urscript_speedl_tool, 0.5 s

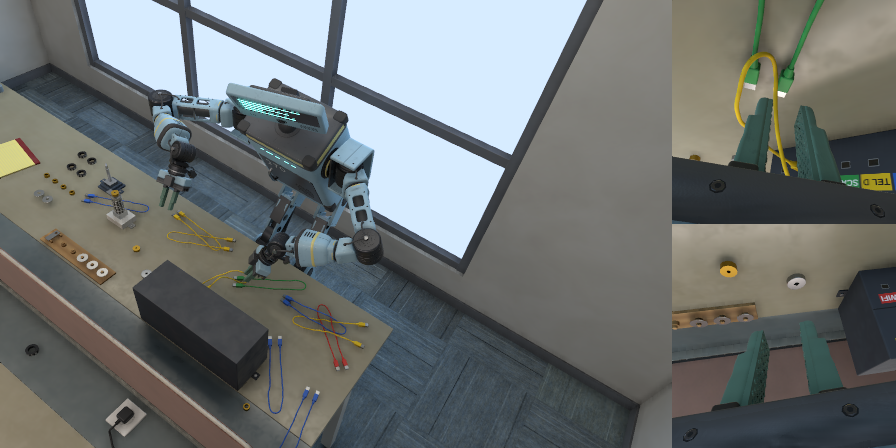R -462 1374 1319, -24 77 -59, 92 0 -38, 27. L -140 1500 1118, -52 85 -4, 8 0 -100, 20. Base. Camera 1568, 9 72 68, 99 -12 0

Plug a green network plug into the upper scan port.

speedl(in_tool([0.000, 0.000, 0.000, 0.00, 0.00, 0.00]), a=5) # right
rq_move(193) # right
speedl(in_tool([0.069, 0.007, 0.057, -0.03, -0.48, -0.02]), a=5) # left
rq_move(221) # left
set_base([0.000, 0.000, 0.000])
